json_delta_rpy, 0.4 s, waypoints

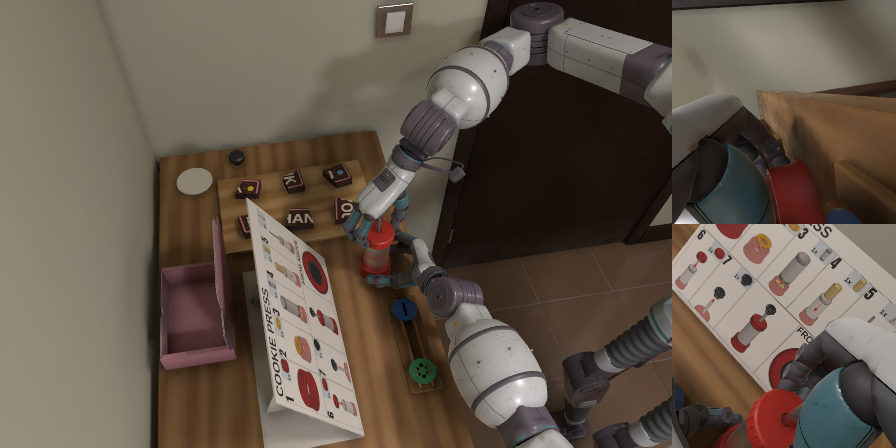R 625 -303 1013, -1 0 -100, 93 36 -1, 60, tips 20 17 153, 30 98 154, 6 96 154. L 616 -304 888, 75 -43 -50, 50 87 0, 63, tips 22 -13 154, 29 -98 155, 5 -96 154. Base. Camera 845 412 2022, -11 -59 -80, -98 18 0

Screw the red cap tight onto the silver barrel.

{"right": {"position": {"x": 4.1, "y": 0.3, "z": 1.7}, "rotation": {"roll": 0.1, "pitch": -0.4, "yaw": -43.6}, "grip": 0.38, "thumb": {"thumb_x": 3.4, "thumb_y": 28.0, "thumb_z": -4.3}, "index": {"index_x": -0.5, "index_y": -16.6, "index_z": -2.3}, "middle": {"middle_x": 0.4, "middle_y": -8.6, "middle_z": -2.0}}, "left": {"position": {"x": -0.1, "y": -0.6, "z": -0.5}, "rotation": {"roll": 0.3, "pitch": -0.3, "yaw": 0.2}, "grip": 0.41, "thumb": {"thumb_x": 0.8, "thumb_y": -28.4, "thumb_z": -4.1}, "index": {"index_x": 0.2, "index_y": 16.6, "index_z": -2.2}, "middle": {"middle_x": 0.2, "middle_y": 9.4, "middle_z": -2.2}}, "base": {"forward": 0.6, "left": 0.0, "turn_left": 0.0}}
